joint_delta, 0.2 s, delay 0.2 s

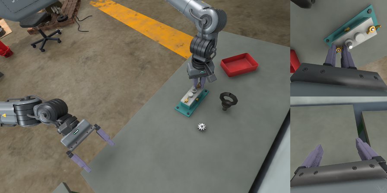R joints 12 50 -52 110 13 -49 -132, 524 -244 954, 79 0 -62, 10 -99 12, 94. L joints 61 14 -64 28 -71 -27 -133, 602 239 876, -1 0 -100, -72 -70 0, 19. Torso joints 560. Base. Camera 818 -193 1456, -51 34 -79, 73 65 -20

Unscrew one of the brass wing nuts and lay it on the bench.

L470500611503500408944489 B500500500
